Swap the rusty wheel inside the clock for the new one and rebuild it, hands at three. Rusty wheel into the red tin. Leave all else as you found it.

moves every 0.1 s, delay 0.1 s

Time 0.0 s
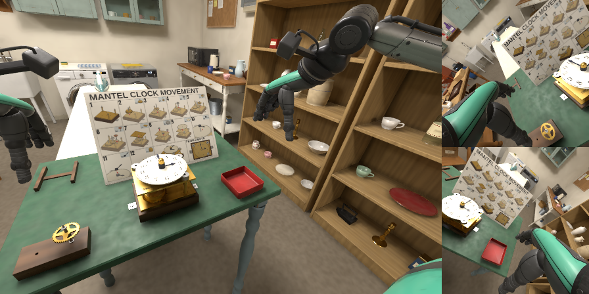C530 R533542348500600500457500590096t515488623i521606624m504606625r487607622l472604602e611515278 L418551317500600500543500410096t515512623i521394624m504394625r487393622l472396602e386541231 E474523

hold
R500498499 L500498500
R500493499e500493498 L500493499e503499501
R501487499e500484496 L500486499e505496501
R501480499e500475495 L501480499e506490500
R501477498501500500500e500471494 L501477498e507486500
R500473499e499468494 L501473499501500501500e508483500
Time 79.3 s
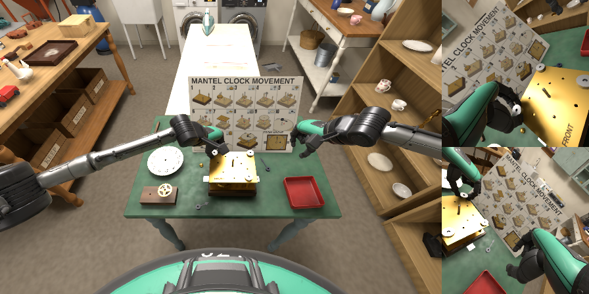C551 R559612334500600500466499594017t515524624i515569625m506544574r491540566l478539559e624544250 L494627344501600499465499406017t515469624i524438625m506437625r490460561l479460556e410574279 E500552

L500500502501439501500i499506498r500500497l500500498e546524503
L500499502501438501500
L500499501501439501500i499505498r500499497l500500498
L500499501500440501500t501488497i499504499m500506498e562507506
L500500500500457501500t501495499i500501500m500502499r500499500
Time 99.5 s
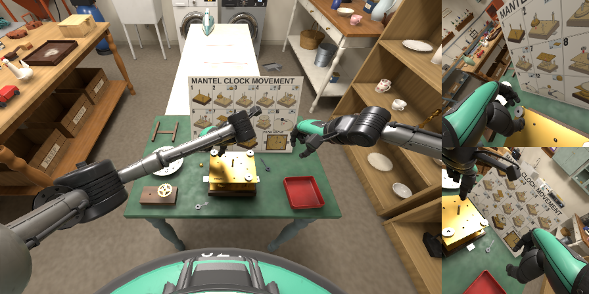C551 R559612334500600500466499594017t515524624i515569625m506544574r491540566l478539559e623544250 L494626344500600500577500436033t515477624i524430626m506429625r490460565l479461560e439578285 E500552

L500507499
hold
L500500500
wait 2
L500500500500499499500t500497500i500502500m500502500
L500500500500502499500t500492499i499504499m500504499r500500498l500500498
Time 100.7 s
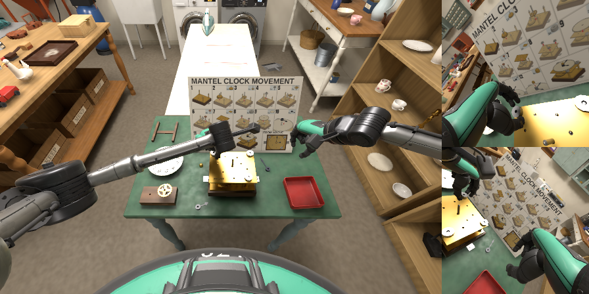C551 R560612334500600500466499594017t515524624i515569625m506544574r491540566l478539559e624544250 L494628344499600500506500400030t515475624i524431625m506431625r490460566l478461560e420574284 E500552

L500500499499561500500
L500500499499559499500e466472499
L500500499499556499500t499499500i500502500m500502500e476467507
L499500500500551499500t499495500i500505500m500505500e486464513
L499500500500545498500i500502500
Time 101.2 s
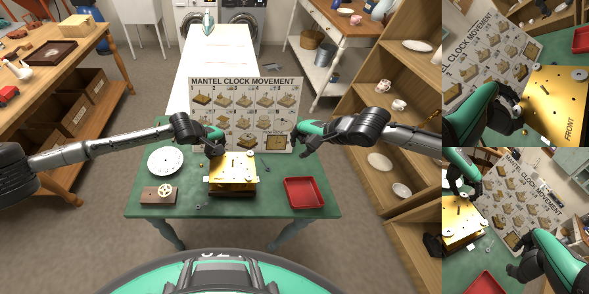C551 R559612334500600500466500594017t515524624i515569625m506544574r491540566l478539559e624544249 L494628344498600500427499432030t515474624i523427626m506433625r490460566l478461560e406559285 E500552

L500499498499541499500t500501500m500505500
L502499496499528499500t500501500m500505500e506490508
L503499494499514499500i502505499m500505500
L503499492m500505500
Li503504499m500505500
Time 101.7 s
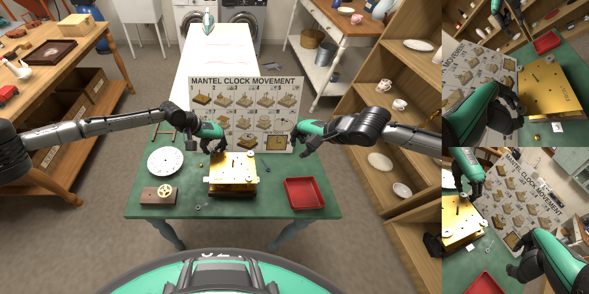C551 R559612334500600500466500594017t515524624i515569625m506544574r491540566l478539559e623544249 L493628345500600501407500464026t515474625i521425626m506440625r490460566l478461560e407554288 E500552

L503499491498490500500m500505500
L503499491498475500500i503503499m500505500
L502499492499465499500i503502499m500505500
L502499494500460499500t500497499i502503499m500501499
L502500495500455499500t501492498i500504499m500504497r500500499l501500499
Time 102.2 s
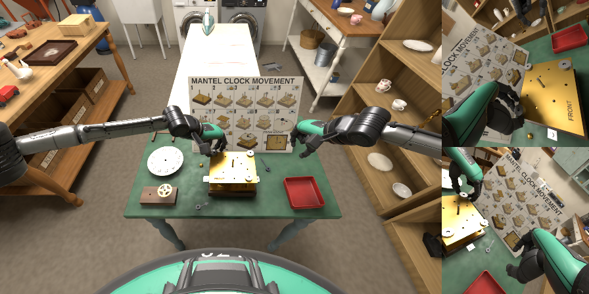C551 R559612334500600500466499594017t515524624i515569625m506544574r491540566l478539559e624544250 L494627344500600500436499423024t515473624i524427625m506442627r490460566l478461560e405556287 E500552

L502501497500449499500t501487497i499506499m500508495r500500497l501500497
L502500498500444500500t502486497i499506499m500511495e526526501
L503499499501441500500t503487497r500500497
L503499499501440500500t505488497i500502500r500500497l501499497e547523508
L503500499500439500500m498514494
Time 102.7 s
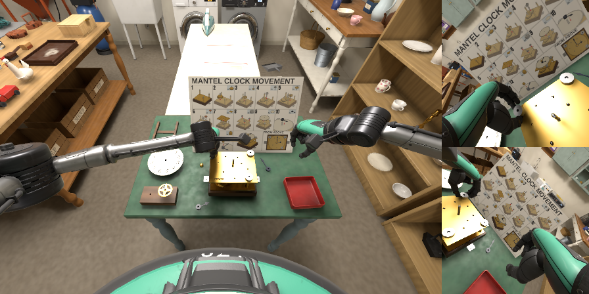C551 R560612334500600500466499594017t515524624i515569625m506544574r491540566l478539559e624544250 L494627344501600500528500404021t511472624i523434624m508438628r490460562l479460556e418569287 E500552

L502500499500439501500t508487497m498514494r500500497
L501501498500448501500t505485496m498515493r500499497l500500498e552511504
L500501497499469501500l500500498
Lr500499497l500500498
Lt498489497l500499498
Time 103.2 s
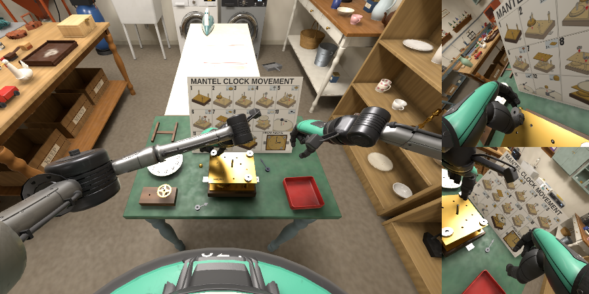C551 R559612334499600500466500594017t515524624i515569625m506544574r491540566l478539559e623544249 L494627344501600501576500435019t519468623i523434624m508435629r490459558l479460553e437573288 E500552

L498501495499499501500r500499498
Ll500499499
Lr499499499l500499499
Lr499499499
hold
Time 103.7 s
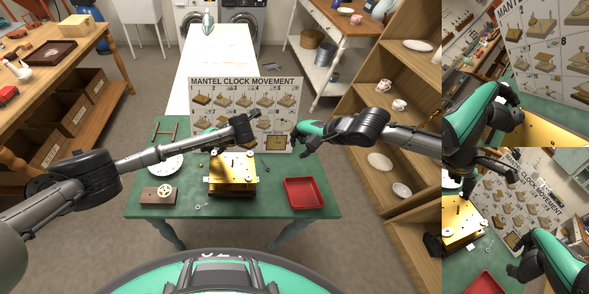C551 R559612334499600500466500594017t515524624i515569625m506544574r491540566l478539559e623544249 L494627345500600501576501435017t521466623i523434624m508435629r490458556l478458551e437573288 E500552

L498499495r500499500
L498497495r500499500
L498494495
L498493495
L499494497t495492497m498512495
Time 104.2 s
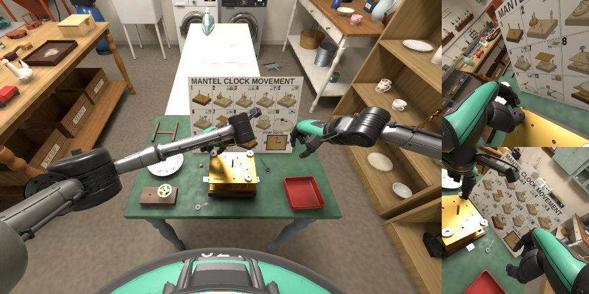C551 R559612334500600500466499594017t515524624i515569625m506544574r491540566l478539559e623544249 L494626344500600500576500435016t520467623i523434624m507439628r490457556l478458551e437573289 E500552

Lt496496499i500497501m499509497
Lt497497499m499508497l500500501
Lr500500501
Lr500501501
Lm500507497r500501501l501501501
